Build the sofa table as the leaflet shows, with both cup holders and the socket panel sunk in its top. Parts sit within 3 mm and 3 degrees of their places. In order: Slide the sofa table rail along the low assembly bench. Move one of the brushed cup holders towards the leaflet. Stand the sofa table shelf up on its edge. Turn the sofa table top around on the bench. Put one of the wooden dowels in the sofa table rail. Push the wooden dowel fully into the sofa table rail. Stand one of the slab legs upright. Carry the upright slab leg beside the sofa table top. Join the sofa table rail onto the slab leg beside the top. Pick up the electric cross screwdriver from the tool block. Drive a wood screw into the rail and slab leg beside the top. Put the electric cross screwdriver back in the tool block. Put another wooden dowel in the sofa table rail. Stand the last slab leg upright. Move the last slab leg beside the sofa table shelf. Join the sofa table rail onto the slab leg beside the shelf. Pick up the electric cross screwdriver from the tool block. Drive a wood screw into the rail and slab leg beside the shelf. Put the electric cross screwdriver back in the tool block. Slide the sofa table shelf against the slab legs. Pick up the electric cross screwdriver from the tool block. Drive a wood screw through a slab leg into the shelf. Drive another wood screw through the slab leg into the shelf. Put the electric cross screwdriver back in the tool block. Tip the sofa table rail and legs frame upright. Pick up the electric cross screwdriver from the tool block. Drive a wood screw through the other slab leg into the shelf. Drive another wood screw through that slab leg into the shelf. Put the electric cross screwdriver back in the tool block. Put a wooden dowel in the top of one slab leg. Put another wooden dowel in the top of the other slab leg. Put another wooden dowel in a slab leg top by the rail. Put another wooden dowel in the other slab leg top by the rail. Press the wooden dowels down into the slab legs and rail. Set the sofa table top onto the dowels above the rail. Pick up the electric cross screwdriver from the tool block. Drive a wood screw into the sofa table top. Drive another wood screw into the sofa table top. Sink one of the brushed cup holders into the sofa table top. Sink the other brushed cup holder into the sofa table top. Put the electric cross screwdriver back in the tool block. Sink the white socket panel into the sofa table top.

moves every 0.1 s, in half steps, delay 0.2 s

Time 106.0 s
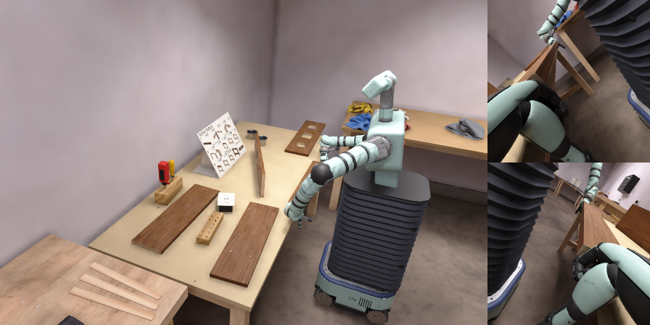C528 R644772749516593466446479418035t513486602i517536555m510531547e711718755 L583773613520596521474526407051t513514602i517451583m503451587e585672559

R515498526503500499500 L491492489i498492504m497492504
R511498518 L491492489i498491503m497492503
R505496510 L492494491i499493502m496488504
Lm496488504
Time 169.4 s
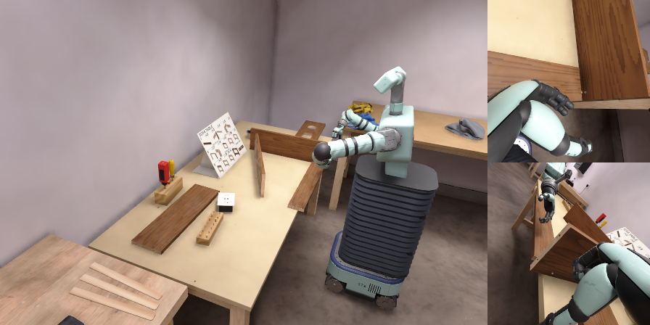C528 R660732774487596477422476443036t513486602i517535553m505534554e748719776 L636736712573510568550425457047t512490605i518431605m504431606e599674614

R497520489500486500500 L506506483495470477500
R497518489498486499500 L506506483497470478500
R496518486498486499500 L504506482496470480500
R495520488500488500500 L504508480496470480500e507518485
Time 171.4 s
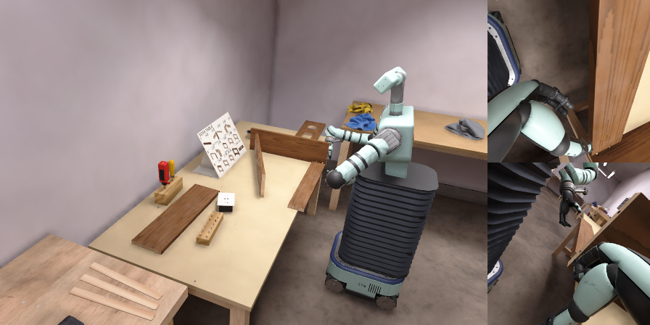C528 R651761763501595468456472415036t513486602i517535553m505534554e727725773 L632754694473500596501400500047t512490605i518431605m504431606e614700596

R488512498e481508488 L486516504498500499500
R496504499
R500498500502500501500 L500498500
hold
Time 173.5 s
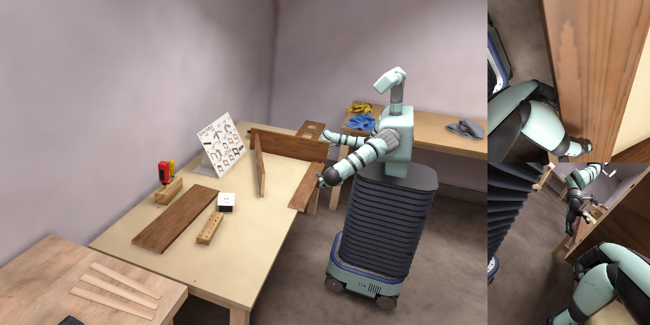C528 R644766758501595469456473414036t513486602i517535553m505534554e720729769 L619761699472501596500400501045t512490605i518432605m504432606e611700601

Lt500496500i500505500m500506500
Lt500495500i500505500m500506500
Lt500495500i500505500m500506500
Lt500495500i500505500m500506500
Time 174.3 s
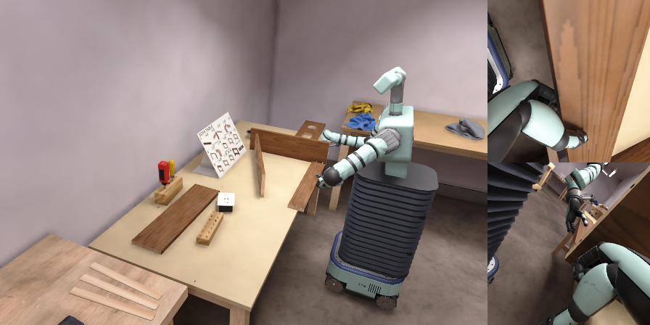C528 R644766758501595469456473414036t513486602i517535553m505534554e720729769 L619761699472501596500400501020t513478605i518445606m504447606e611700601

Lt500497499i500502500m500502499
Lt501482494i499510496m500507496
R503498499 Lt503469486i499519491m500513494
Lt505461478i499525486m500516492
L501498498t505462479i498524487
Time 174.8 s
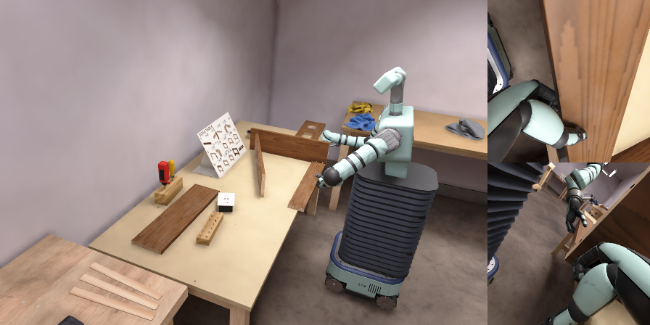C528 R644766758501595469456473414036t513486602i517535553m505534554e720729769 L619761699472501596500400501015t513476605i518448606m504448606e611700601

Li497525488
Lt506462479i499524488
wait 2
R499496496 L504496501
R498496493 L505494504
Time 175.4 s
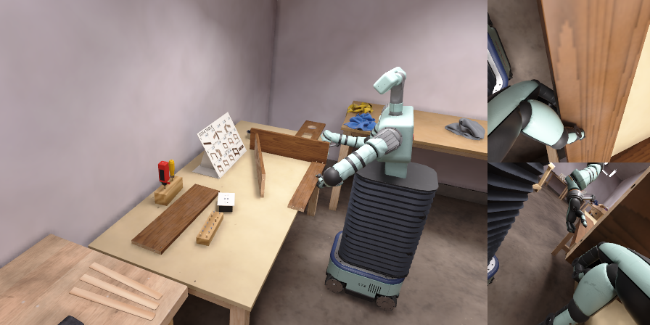C528 R645766758501595469456473414036t513486602i517535553m505534554e720729768 L619761699472501596501400501013t512474605i517450605m500449605e611700601

R500496494 L506492506
R500496494 L504492506
L503494503
R501498498
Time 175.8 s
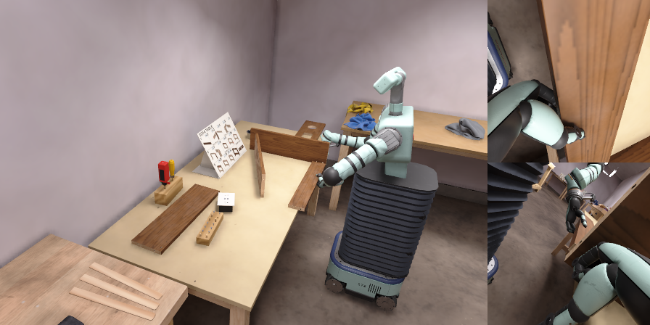C528 R644766757501595469456473414036t513486602i517535553m505534554e720729768 L620760700472501596500400501012t512474605i517449605m500449605e611700601

hold
hold
L502494501t505462479i499525487m504516492
R501498496 L501494503
hold
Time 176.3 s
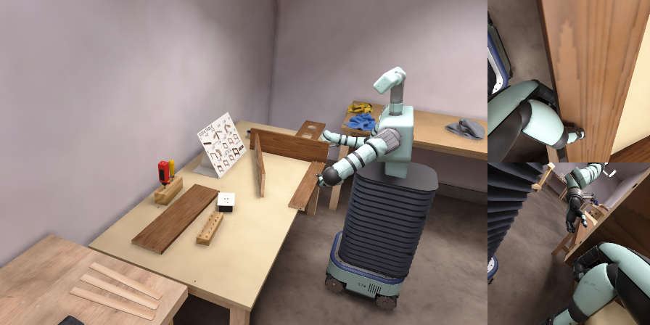C528 R644766756501595469456473414036t513486602i517535553m505534554e720729768 L620760701472501596500400501012t512474605i517449605m500449605e611700602

hold
hold
L502496501
R501496498 L504496501
L503496503
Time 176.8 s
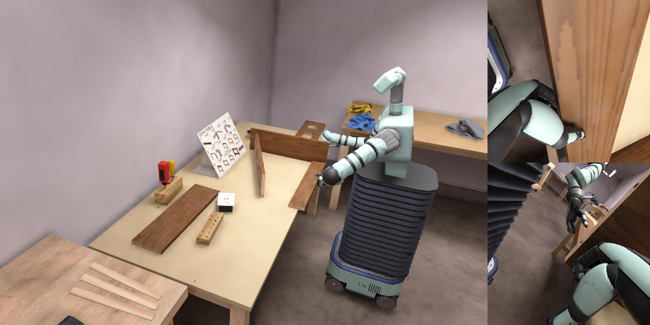C528 R644766756501595469456473414036t513486602i517535553m505534554e720729768 L620760701472501596500400501012t512474605i518449605m500450605e611699602

L503496503
R501498498 L503496503
L505496504
L503496503
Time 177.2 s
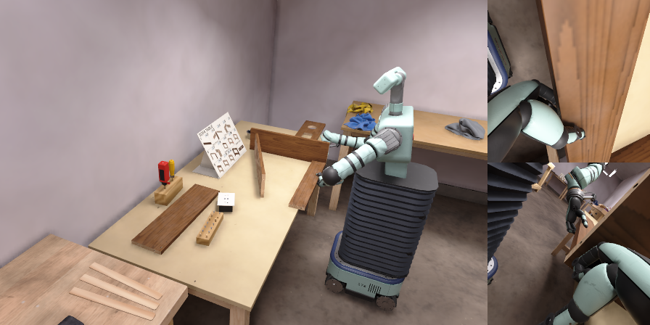C528 R644766756501595469456473414036t513486602i517535553m505534554e720729768 L620760702472501596500400501012t512474605i518449605m500450605e611700603

L503496503
hold
Lt504462479m504517492
hold
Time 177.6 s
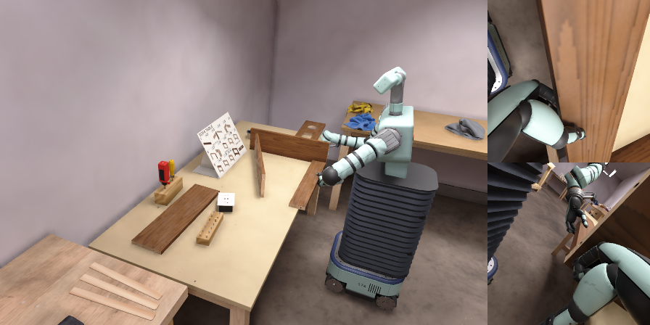C528 R644766756501595469456473414036t513486602i517535553m505534554e719729768 L620760702472501596500400501012t512474605i518449605m500450605e611700604

Lt503462479i498526486m501515493
L500494500502500501500m496512495
hold
R501496496 L502496501m500516492
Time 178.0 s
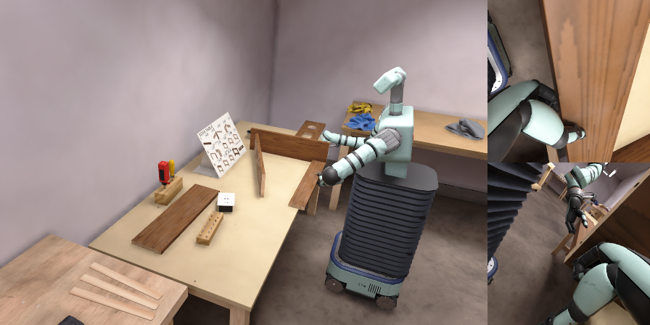C528 R644766756501595469456473414036t513486602i517535553m505534554e719729768 L620760703472501596500400501013t512474605i518449605m505449606e611700604

L503496503
L504496506
R501498496 L504496506m504517491
R499498496m499501501 L506496508
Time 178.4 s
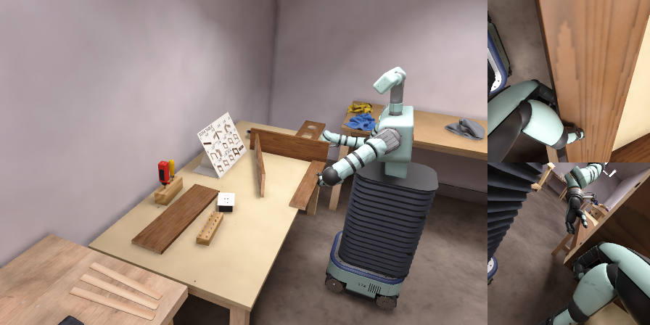C528 R644766756501595469456473414036t513486602i517535553m505533553e719729768 L620760703472500596500400500012t511474604i517449605m500449606e611700604

R500498494m499502502 L506496508t505462479m505518490
R500498494m499503502 L505496510
R499498491i501500501m500503503 L505496510
Rm500503505 L505494512m502516493
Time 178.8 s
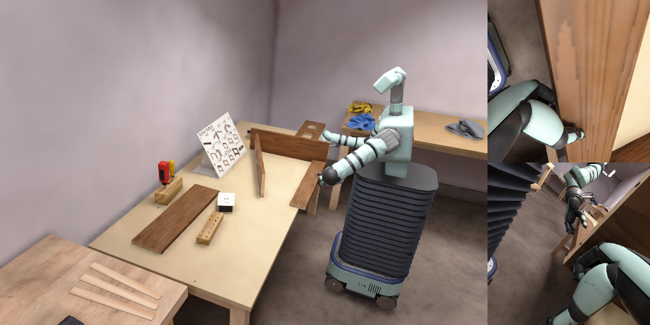C528 R643766755501595469456472415036t513486602i517535553m504533552e719729767 L621760704472500596500400500012t512474605i517449605m502449605e611701604

R497498489i501501501m501503507 L506494514
R496498486i500501501m501503508 L506496514m500514493
R496498486i499501501m501503508 L505496516m497513494
R497498484i498501501m500504508 L505496516t504462479i498524488m497515493
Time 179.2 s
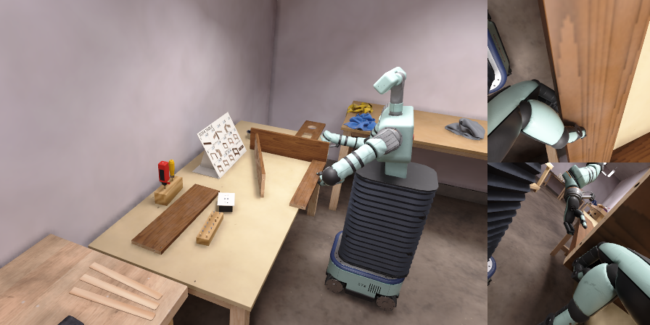C528 R643766755500595469456472415036t513486602i518535554m505534553e719729767 L622760705471500596500400500012t514474605i518450605m507449606e611701605

R495498484 L506494519
R494498481i499500500m498506507 L508494520
Rm498507506 L507496517
Ri501499499m498508505
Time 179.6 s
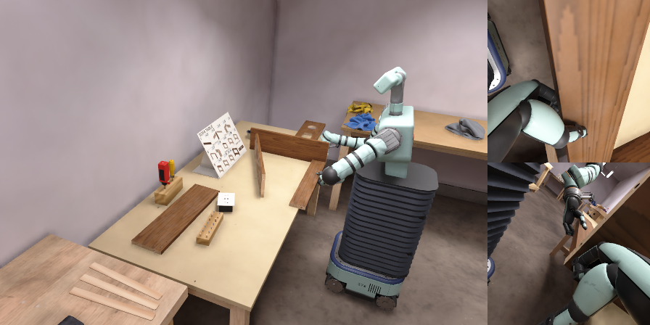C528 R643766755500595468455471415036t513486602i516536554m506533554e719730767 L622760705471500596500400501012t516474605i519450605m505449606e611702606

hold
L506494514
Rm500505508
Rm501504510
R500496487m502503512 L505494510
R501496492m503503512 L503496505
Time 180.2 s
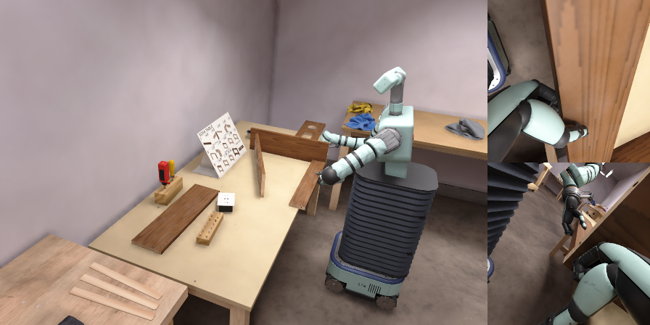C528 R642766754500595468455471415037t513486602i517535553m503535552e719730767 L622760706471501596501400501012t517474605i519450605m505450605e611702607

R501496496m502503510 L501496503
R501496498m501504505 L501496498
R501496498m499503499 L501496498
Rm498503496
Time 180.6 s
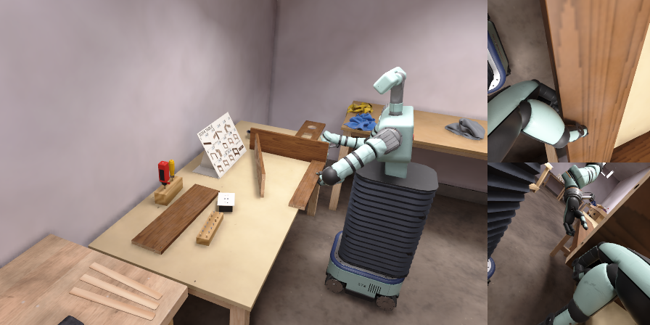C528 R643766755500595468455471415035t513486602i517535553m506533558e720730767 L622760705471500596501400500012t517474605i519450605m505449606e611702606

hold
Rm499502498
hold
Rm499502499 L504496499
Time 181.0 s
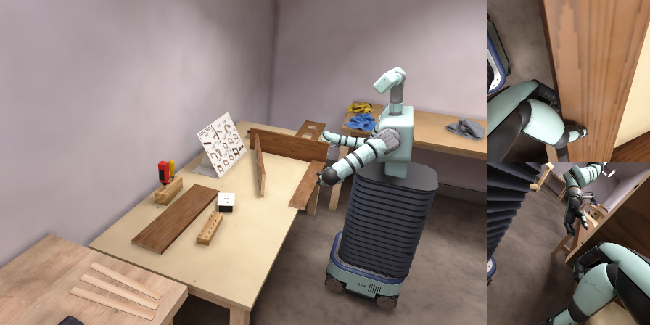C528 R643766755501595469456472415037t513486602i517535553m505536556e719729767 L621760705472500596500400500012t516474605i519449605m505449606e611701606

R504496495m499502499 L505496497
R507496492m499502499 L508496494
R510496489m499502499 L512496489
R513496485m500502499 L514496488
R513498485m500502499 L514496488
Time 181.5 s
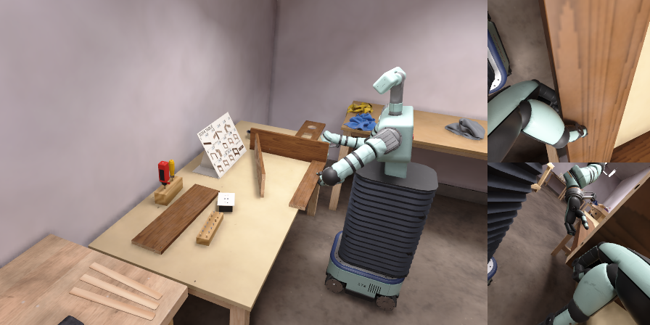C528 R644766754501595469456473415038t513486602i517535553m504539554e720729767 L622760704472500596500400500012t516474605i519449605m505449606e611702605

R511498487 L514496488e501498496
R511498487 L514496488
R513496487e506506487 L514496488
R513496487 L514496488
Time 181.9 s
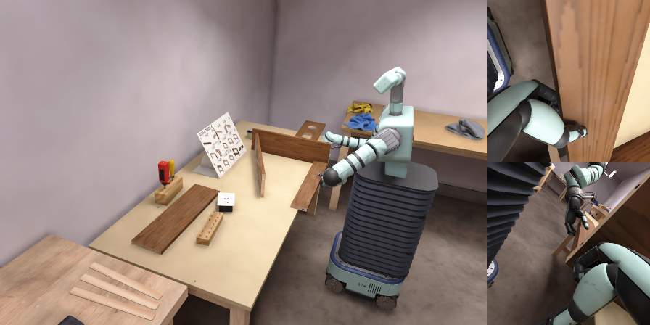C528 R646766751501595469456473414039t513486602i517535553m504541552e723730766 L624760702472500596500400500012t516474605i519449605m505449606e612702603

R511498487 L514496488
R510498489 L514496490
R509498490 L511496491
R507498492 L509496492
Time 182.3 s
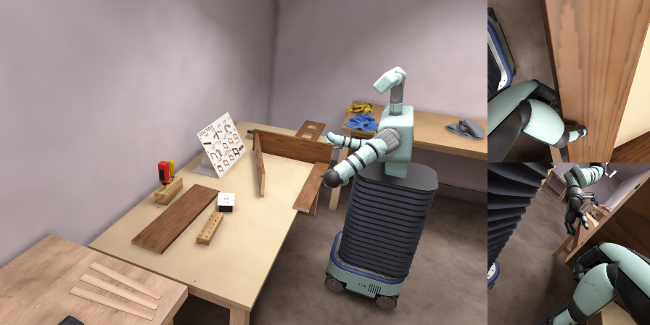C528 R649766749501595469456473414039t513486602i517535553m504541552e725731764 L627760699472500596500400500012t516474605i519449605m505449606e613702601

hold
hold
R501498503
R500496506
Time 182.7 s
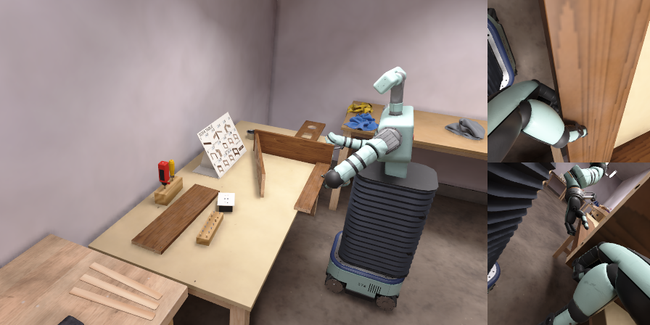C528 R650766748501595469456473414039t513486602i517535553m504541552e727731763 L628760698472500596500400500012t516474605i519449605m505449606e613702600

R500496506500502500500
R500498506500504500500 L500496500
hold
R502496501 Lt504462479i498525487m500516492
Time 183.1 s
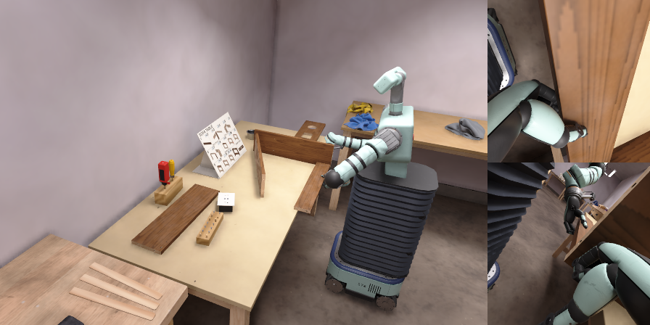C528 R649766749501595469455472415039t513486602i517535553m504541553e726731764 L628760698472500596500400500012t516474605i519449605m505449606e613702600

hold
hold
Lt502470486i499519491m497513493
Lt500489497i500507498m498505498
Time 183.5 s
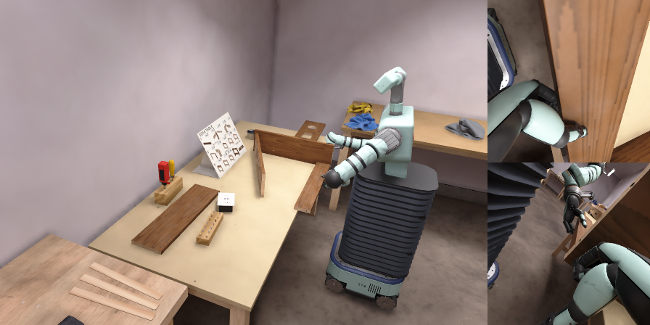C528 R649766750500595469455473415039t513486602i517535553m504541553e727731764 L628760698472500596500400500012t516474605i518449605m507449606e613702600

Lt500501500i500499500m500499500
L503498499t500501500i499499500
Lt500502500i499499500m501499500
Lt500502500i500498500m501498500
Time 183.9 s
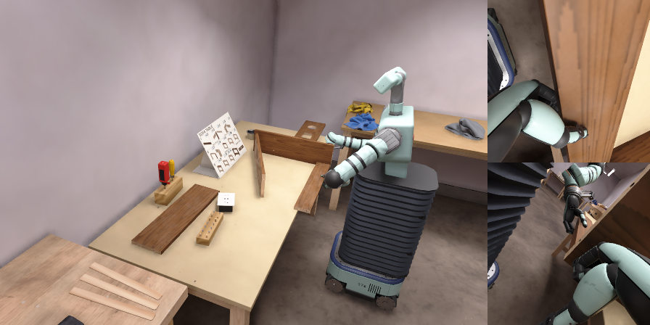C528 R649766750500595469455473415039t513486602i517535553m504541553e727731764 L628760698472500596500400500015t516475605i518448606m506448606e613702600

Lt500505499i500495499m500495499
Lt498509499i500490499m499490499
Lt498512500i500485500m499486500
Lt497510500m499488500
Lm498493500
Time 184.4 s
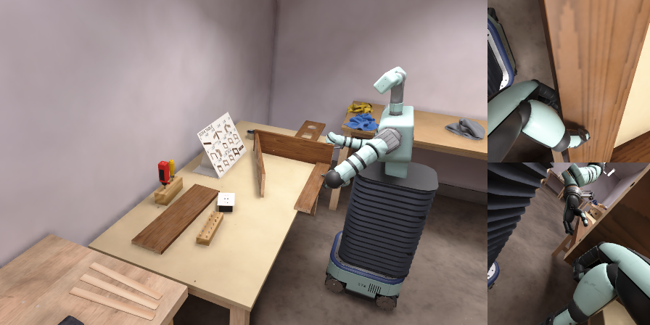C528 R649766750500595469455473415039t513486602i517535553m504541553e726731764 L628760698472500596500400500027t516481604i518442605m507442605e614703600

hold
Lm498499500
hold
hold
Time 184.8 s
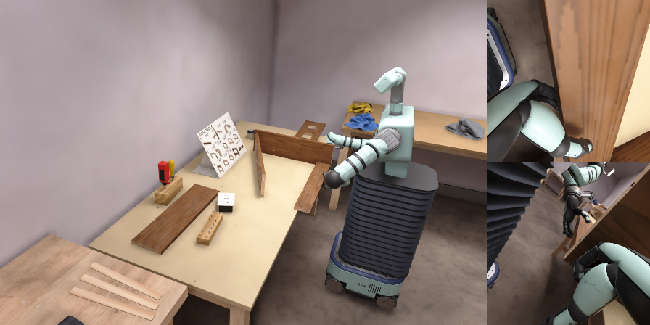C528 R649766750500595469455473415039t513486602i517535553m504541553e726731764 L628760698472500596500400500048t513491604i518430605m504430606e614703600

hold
R504498506 L511496493
R508496515 L519494487499500497500
R514486521 L527490481
R519476527 L534484479501498496500
R523460533 L535476478
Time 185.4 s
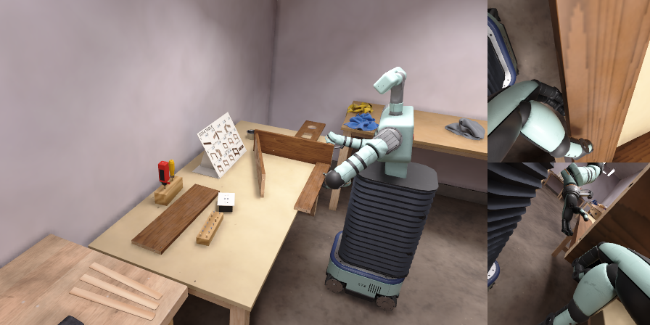C528 R650766751500595469455472415039t513486602i517535553m504541553e727731765 L630760697472501596499400501048t513491604i518430605m503430606e614703599

R526444536 L532470479501500498500
R529430533e525470540 L526462485
R531422529e524468542 L518458491
R526426523e521466540 L510462495500500500500
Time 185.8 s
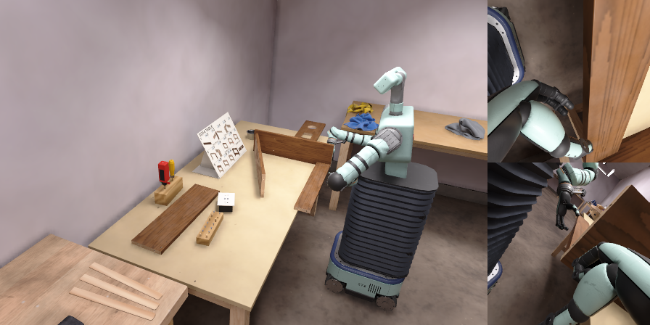C528 R655758758500595469455473415039t513486602i517535553m504541553e732726772 L637755692471501596497400500048t513491604i518430605m503430606e616703595

R520438517 L505468497
R515454511 L503476497
R511470506 L503484497
R506484502 L503490499
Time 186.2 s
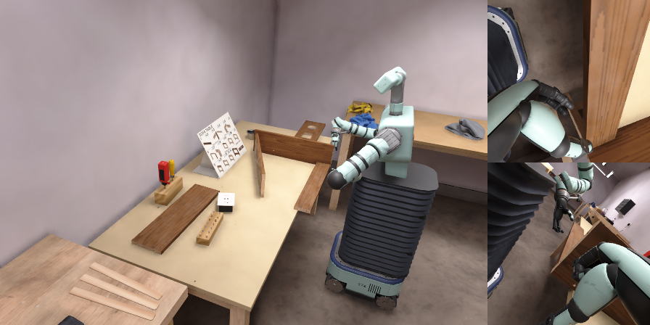C528 R660742764500595470455473415039t513486602i517535553m504541553e737719780 L639747691471502596497400501048t513491604i518430605m503430606e614700594

hold
hold
Ri500500501
Ri500496511m500499503
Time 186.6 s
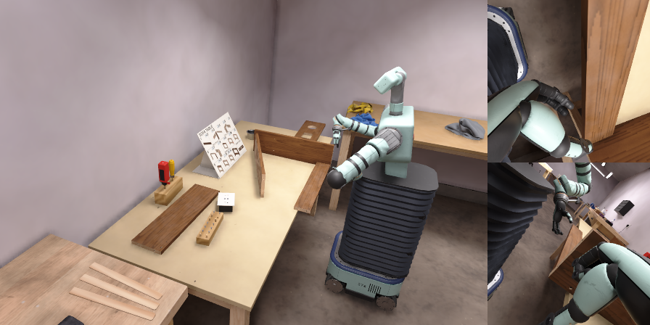C528 R662739765500595469455473415039t513486602i517535553m504541553e738717782 L640745691471501596497400501048t513491604i518430605m503430606e614699594

Rt500501501i500501535m500496517
Rt500503501i501526549m501515543
Ri501554538m500538547
Rt500503501i502551516m500546532
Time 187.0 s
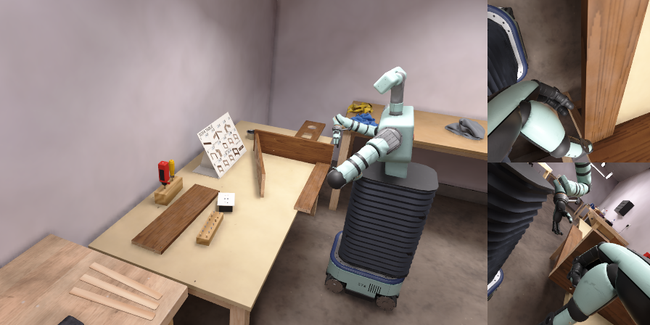C528 R662739765500595469455473415035t513486602i516531578m504537564e738717782 L640745691471501596497400501048t513491604i518430605m503430606e614699594

Ri499530500m499537510
Ri499512498m499520501
hold
hold
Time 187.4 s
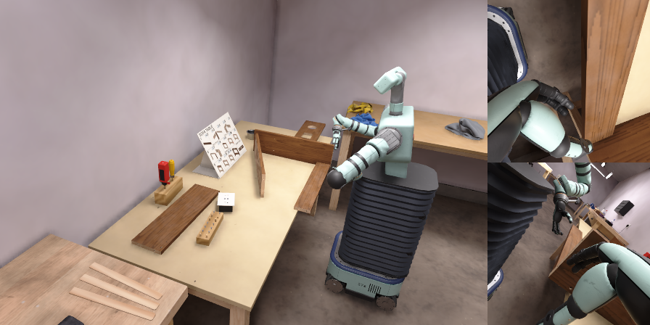C528 R662739765500595469455473415081t513490603i518586605m504584606e738717782 L640745691471501596497400501048t513491604i518430605m503430606e614699594

hold
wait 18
L492490499
L479482500
L465472499
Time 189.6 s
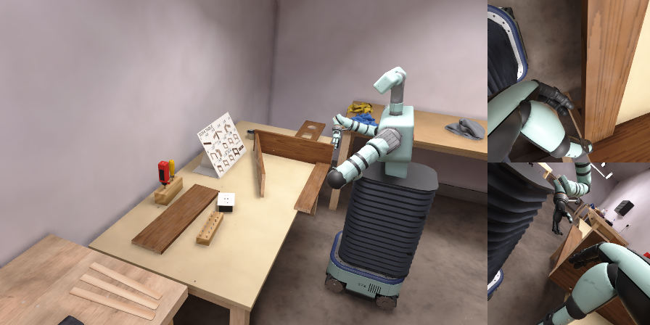C528 R662739765500595469455473415081t513490603i518589604m503590605e738717782 L639745691471501596497400501048t513491604i518430605m503430606e614699594

L452460499
L436448502e469422492
L423440503e469406492
L418436501e475392494
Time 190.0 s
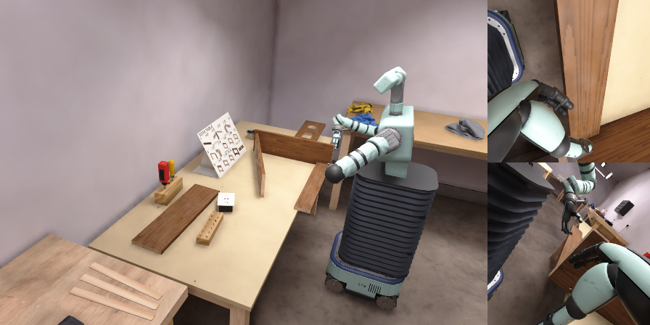C528 R662739765500595469455473415081t513490603i518589604m503590605e738717782 L630738691471502596497400501048t513491604i518430605m503430606e610691593

L417434503e474374508
L415434502e479358527
L415434502e491358529
L413432501e505374523
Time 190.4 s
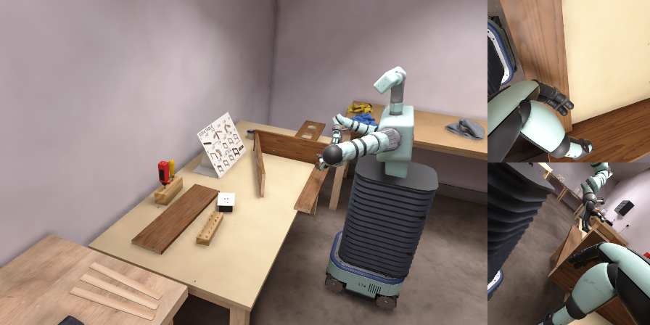C528 R662739765500595469455473415081t513490603i518589604m503590605e738717782 L611724692471501596497400500048t513491604i518430605m503430606e604666592

L413432501e515396518
L415432502e518418516
L415432502e518436510
L417434503e515456507
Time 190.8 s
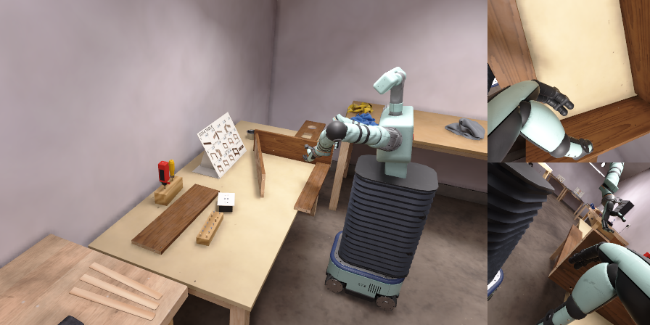C528 R662739765500595469455473415081t513490603i518589604m503590605e738717782 L592710692471501596497400500048t513491604i518430605m503430606e605639597

L419436503e511468506
L430446501
L445454501
L462466500
